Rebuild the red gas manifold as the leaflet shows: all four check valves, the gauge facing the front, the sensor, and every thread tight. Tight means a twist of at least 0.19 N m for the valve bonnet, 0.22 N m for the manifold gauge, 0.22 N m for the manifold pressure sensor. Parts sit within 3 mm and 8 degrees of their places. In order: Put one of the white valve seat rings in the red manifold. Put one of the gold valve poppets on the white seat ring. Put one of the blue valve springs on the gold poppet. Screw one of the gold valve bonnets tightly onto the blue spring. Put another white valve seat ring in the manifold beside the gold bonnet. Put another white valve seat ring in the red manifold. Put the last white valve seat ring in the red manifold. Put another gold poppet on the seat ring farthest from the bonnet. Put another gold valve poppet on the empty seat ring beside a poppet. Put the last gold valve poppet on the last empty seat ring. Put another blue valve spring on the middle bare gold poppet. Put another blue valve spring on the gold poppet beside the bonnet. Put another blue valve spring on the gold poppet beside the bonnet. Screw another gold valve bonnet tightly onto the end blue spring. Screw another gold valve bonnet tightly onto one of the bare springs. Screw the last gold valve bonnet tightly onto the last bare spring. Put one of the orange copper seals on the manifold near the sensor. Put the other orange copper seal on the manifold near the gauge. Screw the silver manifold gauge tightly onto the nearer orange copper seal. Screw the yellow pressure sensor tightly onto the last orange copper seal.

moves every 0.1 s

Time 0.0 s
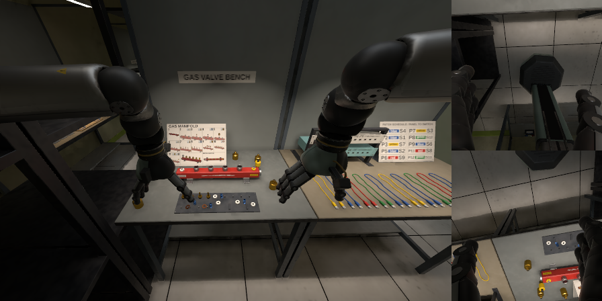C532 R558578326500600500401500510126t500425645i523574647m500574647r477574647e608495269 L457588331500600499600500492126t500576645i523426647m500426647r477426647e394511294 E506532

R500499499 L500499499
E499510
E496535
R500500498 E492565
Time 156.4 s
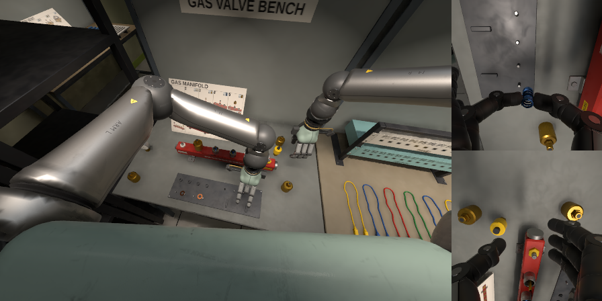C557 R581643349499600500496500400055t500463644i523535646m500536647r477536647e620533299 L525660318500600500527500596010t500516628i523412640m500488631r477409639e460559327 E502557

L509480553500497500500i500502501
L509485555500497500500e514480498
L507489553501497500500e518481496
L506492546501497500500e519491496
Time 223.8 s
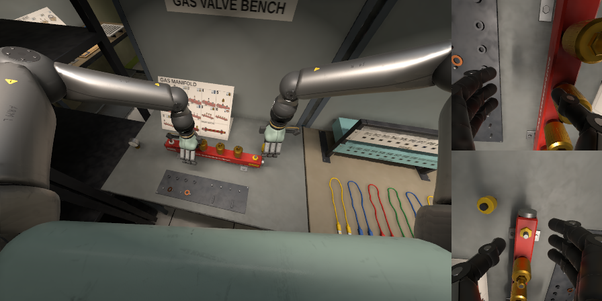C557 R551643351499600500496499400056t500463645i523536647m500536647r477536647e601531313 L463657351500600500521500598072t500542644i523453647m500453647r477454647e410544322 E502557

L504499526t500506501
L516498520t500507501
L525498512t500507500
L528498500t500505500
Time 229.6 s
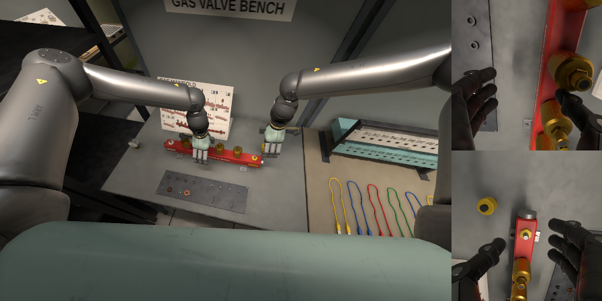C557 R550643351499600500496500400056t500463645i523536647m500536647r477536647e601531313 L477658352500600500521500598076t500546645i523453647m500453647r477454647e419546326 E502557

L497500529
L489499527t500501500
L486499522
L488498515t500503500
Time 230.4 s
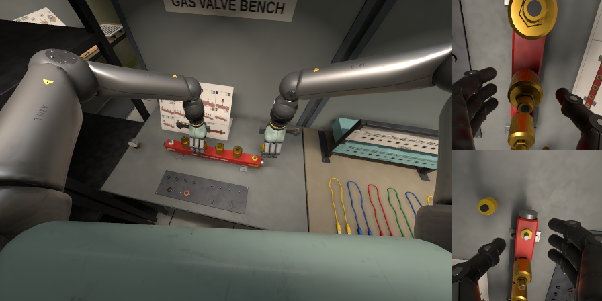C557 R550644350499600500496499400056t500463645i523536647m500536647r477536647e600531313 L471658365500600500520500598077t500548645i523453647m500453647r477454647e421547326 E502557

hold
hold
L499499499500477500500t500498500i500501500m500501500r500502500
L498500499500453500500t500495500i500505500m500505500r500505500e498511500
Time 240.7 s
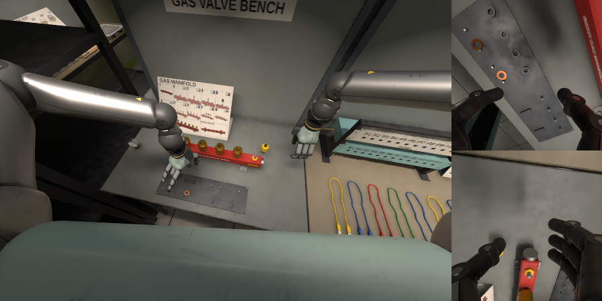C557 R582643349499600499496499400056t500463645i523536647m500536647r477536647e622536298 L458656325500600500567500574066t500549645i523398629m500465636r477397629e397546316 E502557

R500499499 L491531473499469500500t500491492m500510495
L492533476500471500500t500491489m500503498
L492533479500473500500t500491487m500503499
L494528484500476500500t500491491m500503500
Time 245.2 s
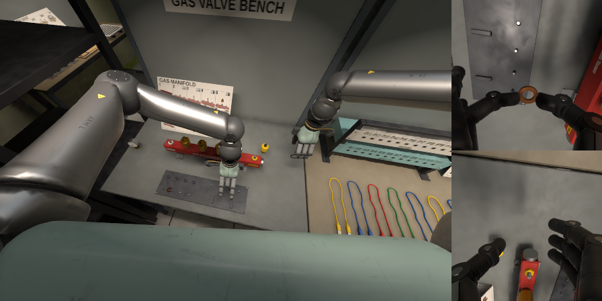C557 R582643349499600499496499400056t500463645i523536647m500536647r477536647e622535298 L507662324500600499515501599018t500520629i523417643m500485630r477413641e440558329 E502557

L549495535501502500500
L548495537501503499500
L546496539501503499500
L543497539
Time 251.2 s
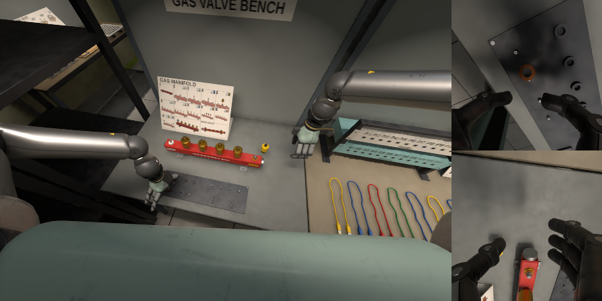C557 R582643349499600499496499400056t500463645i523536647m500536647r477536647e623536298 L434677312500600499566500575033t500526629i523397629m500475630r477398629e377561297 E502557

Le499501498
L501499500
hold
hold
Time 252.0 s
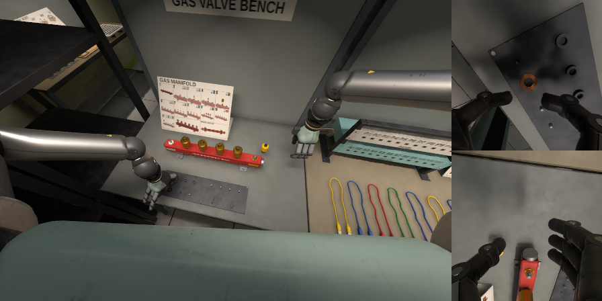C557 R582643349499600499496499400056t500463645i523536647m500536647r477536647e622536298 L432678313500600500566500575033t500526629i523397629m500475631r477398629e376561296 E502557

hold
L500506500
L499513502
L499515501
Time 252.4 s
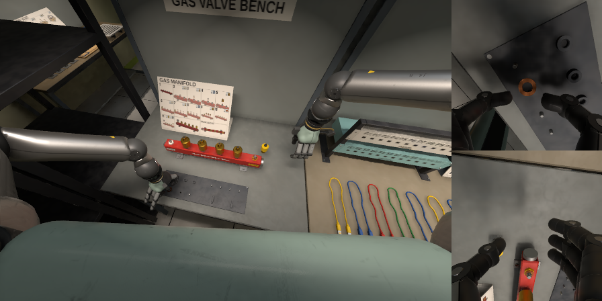C557 R582643349499600499496499400056t500463645i523536647m500536647r477536647e622536298 L432682314500600500566500575033t500526629i523397629m500475630r477398629e377563297 E502557

L499515500
L500512500
L500508499
L500504499
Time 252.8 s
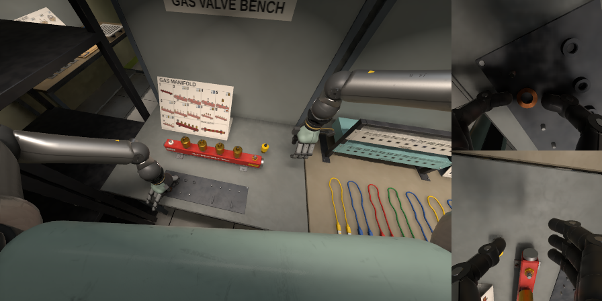C557 R582643349499600499496499400056t500463645i523536647m500536647r477536647e622536298 L432686314500600500566500575033t500526629i523397629m500476630r477398629e378566297 E502557

hold
Lm500500501
hold
Lt500499500m500501501
Lt500495500m500504501
hold
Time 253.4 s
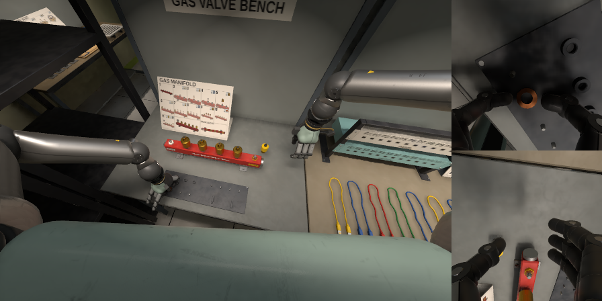C557 R582643349499600499496499400056t500463645i523536647m500536647r477536647e622536298 L432686314500600500566500575031t500525628i523397629m500477630r477398629e378566298 E502557

Lm500504501
L500501498m500504501
Lt500498501m500504501
Lt500497501m500504501
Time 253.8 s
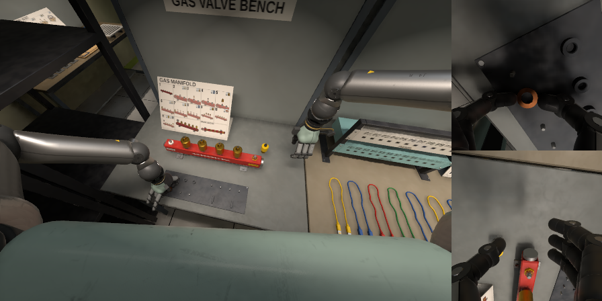C557 R582643349499600499496499400056t500463645i523536647m500536647r477536647e622536298 L432686314500600500566500575022t500522629i523397629m500481630r477398629e378566298 E502557

Lm500504501
Lt500500499m500501500
Lt500499498i500505504m500504498r500505504
L500500499i500506505r500506505
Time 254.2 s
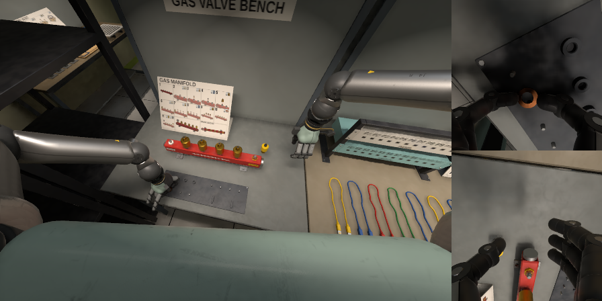C557 R582643349499600499496499400056t500463645i523536647m500536647r477536647e622536298 L432686314500600500566500575020t500521628i523398630m500483630r477399630e378566298 E502557

L500497499t500497499i500506505m500505499r500506505
L500492499i500506505m500504499r500506505
L500482502500498500500i500506505m500504499r500507505
L499472509500495500500t500497500i500507505r500507505
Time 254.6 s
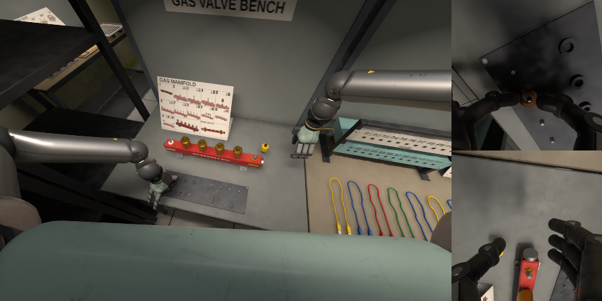C557 R582643349499600499496499400056t500463645i523536647m500536647r477536647e622536298 L432683314500600500566500575018t500520628i523406636m500484630r477407637e377564297 E502557

L499466524500491500500m500505498r500506504
L498464539500488500500r500505503
L498469550499487501500i500503502m500506497
L497475556499487501500e517485521
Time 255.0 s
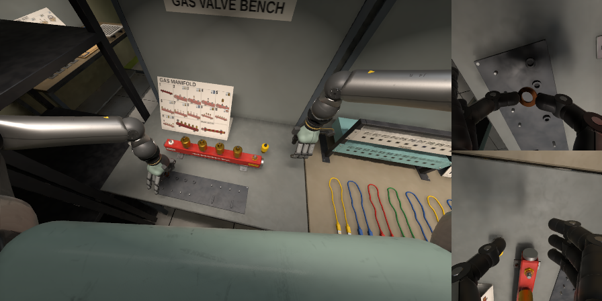C557 R582643349499600499496499400056t500463645i523536647m500536647r477536647e622536298 L431669330500600500552500585018t500519628i523411640m500484630r477413641e378557300 E502557

L497481559500486500500t500497499i500503502r500503501
L497485561501486500500
L497489560500487500500i500501500r500503502
L497491558501487500500
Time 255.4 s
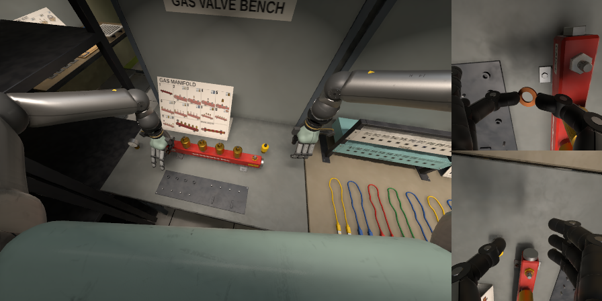C557 R582643349499600499496499400056t500463645i523536647m500536647r477536647e622536298 L429662357500600499533501594017t500519628i523414642m500484630r477416642e388554309 E502557

L498494549501489501500
L498497537501491501500i500503501r500501500
L499498520
hold
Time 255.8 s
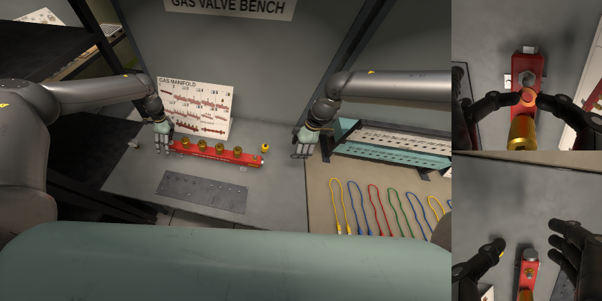C557 R582644348499600499496499400056t500463645i523536647m500536647r477536647e622536297 L428661373500600499520501598017t500519628i523417642m500484630r477418643e397555316 E502557

hold
hold
L498501499496500503500
L498502499491500506500
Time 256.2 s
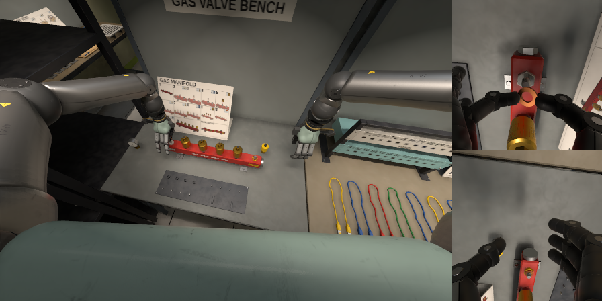C557 R582643349499600499496499400056t500463645i523536647m500536647r477536647e623536298 L428661374498600497521503598017t500519628i523418643m500484630r477418643e400555318 E502557

L499504499489500508500
L498505499489500508500
L498505498491500507500
L499503497494500505500
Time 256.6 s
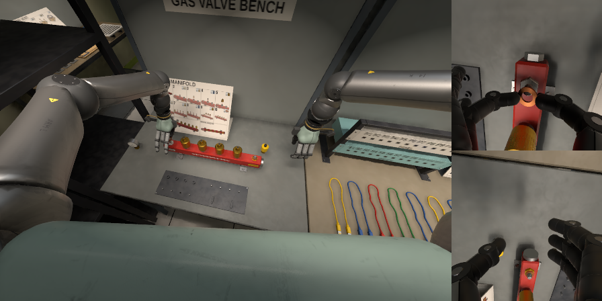C557 R582644348499600499496499400056t500463645i523536647m500536647r477536647e622536297 L426664373488597481519521596017t500519628i523418643m500484630r477418643e416558324 E502557

L499502497
hold
hold
hold
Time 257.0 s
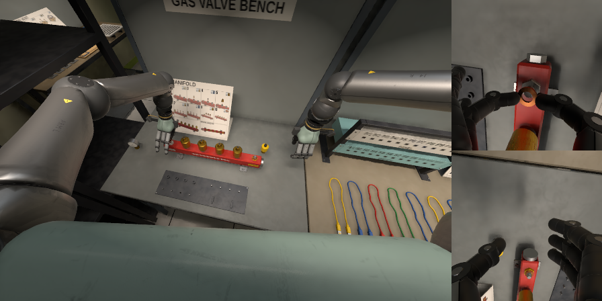C557 R582643348499600499496499400056t500463645i523536647m500536647r477536647e622536298 L427664373486597479519524595017t500519628i523418643m500484630r477418643e420560325 E502557

hold
hold
L500501498
L500503498
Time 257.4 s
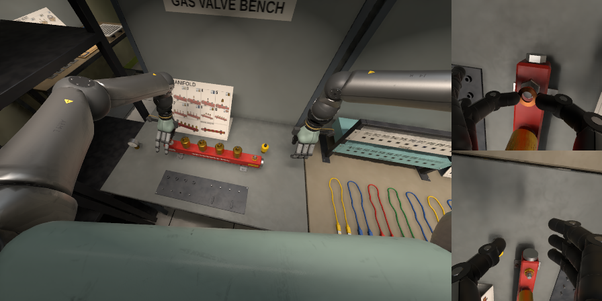C557 R582643348499600499496499400056t500463645i523536647m500536647r477536647e622536298 L427665372486597479519524595017t500519628i523418643m500484630r477418643e420560325 E502557

L500504498
L500505498
L500505498
L499505498t500498500m500507496
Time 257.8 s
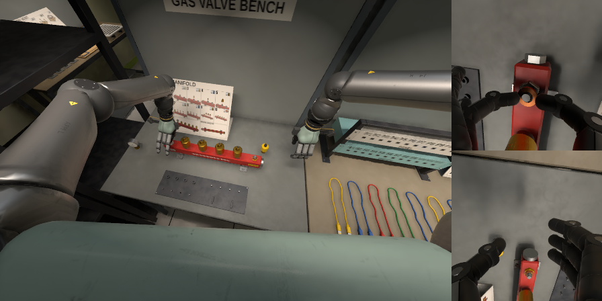C557 R582643348499600499496499400056t500463645i523536647m500536647r477536647e622536298 L427667373486597479519523595017t500519628i523418643m500484630r477418643e421561325 E502557

L499503498
L500502498
hold
hold
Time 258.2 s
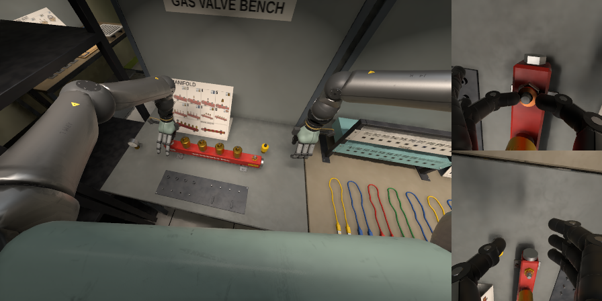C557 R582643349499600499496499400056t500463645i523536647m500536647r477536647e622536298 L427668373486597479519523595017t500519628i523418643m500484630r477418643e421562326 E502557

L500500498499500500500m500505497
L500500498499499500500t500499500m500502499
Lt500501500m500499500
L499500498500500500500
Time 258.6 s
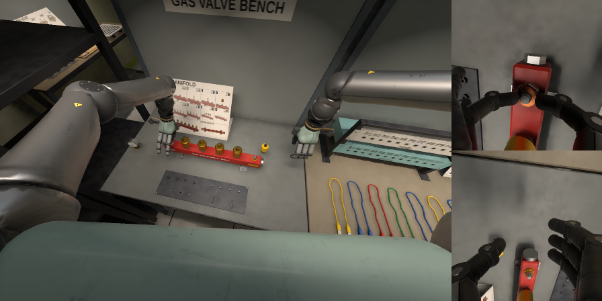C557 R582644349499600499496499400056t500463645i523536647m500536647r477536647e622536298 L427668373486597478518524595018t500519628i523418643m500483631r477418643e422563326 E502557

Lt500502501m500499500
L499499497t500503501
L499497497t500505501m500497500
L499494498t500509502i500493496m500493500r500493496
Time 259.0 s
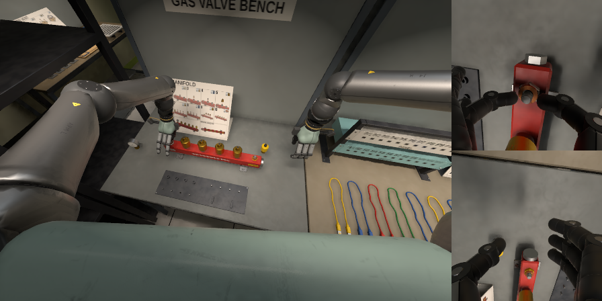C557 R582643349499600499496499400056t500463645i523536647m500536647r477536647e622536298 L427668372486597478518524595023t500522628i523417643m500481631r477418643e422562326 E502557

L500489499t500507501i500487492r500488493
L499484498501500500500t500503500i500485490r500485490
L496479496505499497500i500488492r500489492
L492475496509497494500i500493495r500491493
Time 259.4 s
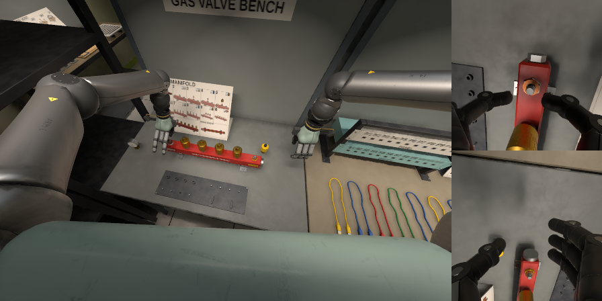C557 R582644348499600499496499400056t500463645i523536647m500536647r477536647e622536297 L425660372489598483518519597033t500527629i523401632m500476631r477402633e414557324 E502557

L488475496511496492500i500496496e451479480
L485478495511497492500i500498498e456484477
Re499502502 L486484496508497494500
L488490498506498496500i500498499r500499499e477497486
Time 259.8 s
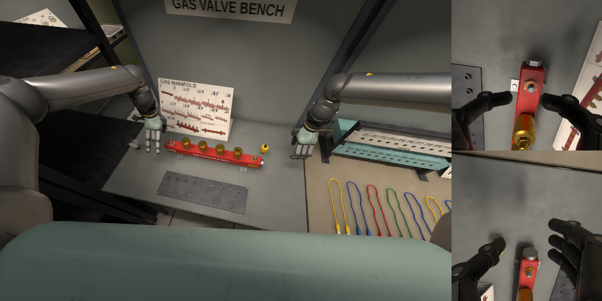C557 R582644349499600499496499400056t500463645i523536647m500536647r477536647e623536299 L421653372499600497514503599033t500526629i523398629m500476631r477398630e395551314 E502557

L495496498503499498500
L499495500
hold
hold
hold
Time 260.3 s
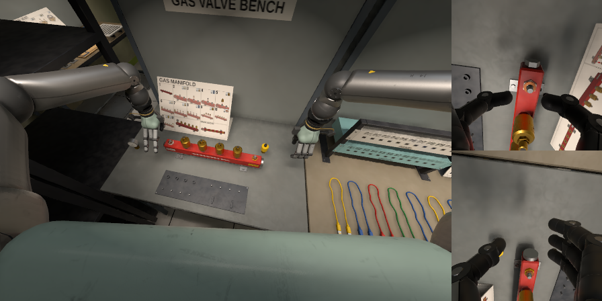C557 R582643349499600499496499400056t500463645i523536647m500536647r477536647e623536298 L419651372500600499513501599033t500526629i523397629m500476631r477398629e391550311 E502557

Lt500505506i500504503m500494505r500504503
Lt500518515i500513510m500479515r500513510
Lt500534517i500520514m500462516r500522514
Lt500542510i500523513m500459508r500523513
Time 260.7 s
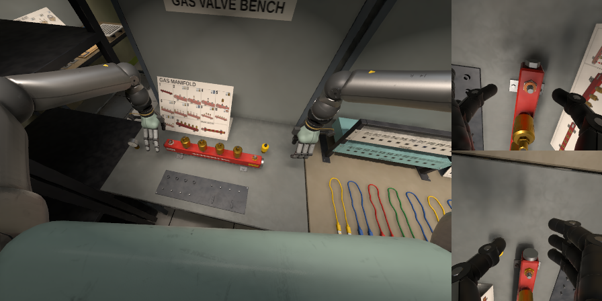C557 R582643349499600499496499400056t500463645i523536647m500536647r477536647e623536298 L419651372500600499513501599086t500550645i523412640m500446648r477414641e391550312 E502557

Lt500529504i500518509m500473501r500517509
Lt500519498i500510504m500487499
hold
Lm500499500
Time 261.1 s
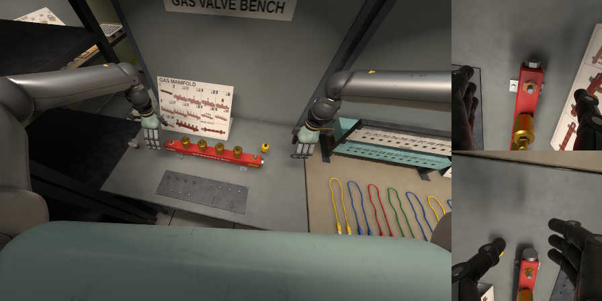C557 R582643349499600499496499400056t500463645i523536647m500536647r477536647e623536298 L419651372500600499513501599126t500574645i523426646m500426647r477426647e391550312 E502557

L499499499t500500499i500502500m500502500r500502500
L494499500t500495500i500506500m500505500r500505500
L488499500500499500500t500492500i500508500m500508500r500508500
L481500501t500490500i500510500m500510500r500510500
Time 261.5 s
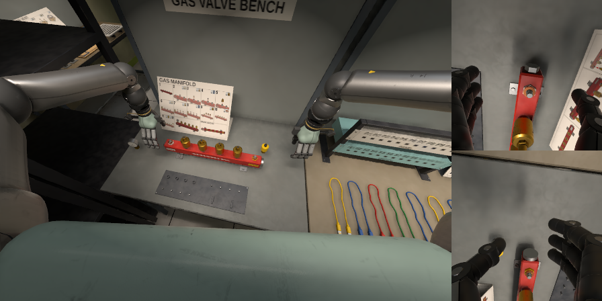C557 R582643349499600499496499400056t500463645i523536647m500536647r477536647e623536298 L416651372500600499512501599118t500569645i523433647m500433647r477433647e390550311 E502557

L476500502501498500500t500490500i500510500m500510500r500510500
L471501502501497500500t500492500i500510500m500510500r500510500
L467502502500497500500t500494500i500510500m500510500r500510500
L465503503t500494499i500511500m500510499r500510499
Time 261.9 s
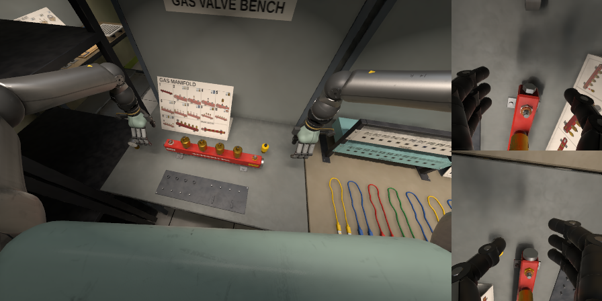C557 R582643349499600499496499400056t500463645i523536647m500536647r477536647e623536298 L403652374500600500509500600096t500559646i523446647m500446647r477446647e387550309 E502557

L464504503500498500500t500494499i500511500m500510499r500510499
L465506503500497500500t500493500i500512500m500511500r500511500
L466507503500497501500t500492500i500512500m500511500r500511500
L466508503501497501500t500491500i500512500m500511500r500511500
